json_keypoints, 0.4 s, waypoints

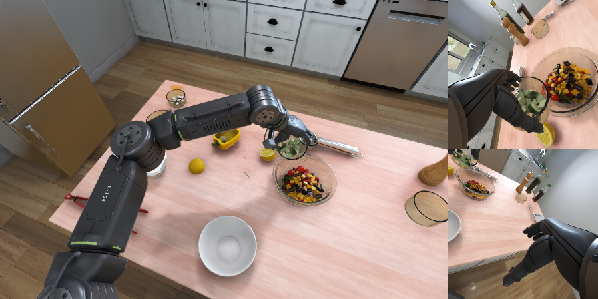R 347 36 1216, 0 0 -100, 100 0 0, 81, tips 13 -10 103, 18 89 104, 3 90 105, -11 90 102, -24 88 86. L 614 411 1101, 4 9 -99, -96 28 -1, 81, tips 14 8 104, 18 -95 100, 3 -92 105, -10 -89 102, -23 -85 87. Camera 299 104 1651, 21 54 -81, 92 -39 -3
{"right": {"points": [347.2, 36.2, 1335.7, 296.7, 35.9, 1215.8, 397.3, 35.9, 1215.6], "thumb": [12.5, -10.3, 103.3], "index": [17.8, 89.0, 104.3], "middle": [3.3, 89.6, 105.3], "ring": [-10.6, 89.9, 102.2], "little": [-23.7, 87.8, 85.8]}, "left": {"points": [608.9, 399.4, 1220.6, 565.7, 424.6, 1100.5, 662.3, 396.4, 1102.0], "thumb": [14.2, 7.5, 103.6], "index": [18.0, -95.4, 100.4], "middle": [3.3, -92.3, 105.3], "ring": [-10.5, -89.2, 102.4], "little": [-23.4, -84.7, 87.0]}}

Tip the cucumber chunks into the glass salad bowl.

{"right": {"points": [346.6, 36.2, 1335.7, 296.2, 36.1, 1215.8, 396.8, 36.1, 1215.7]}, "left": {"points": [618.4, 337.1, 1206.3, 593.7, 400.0, 1096.7, 679.5, 361.9, 1095.6], "thumb": [10.2, -21.4, 104.5], "index": [16.2, -64.8, 106.2], "middle": [4.9, -66.6, 106.0], "ring": [-8.0, -81.2, 104.1], "little": [-23.4, -84.6, 87.0]}}
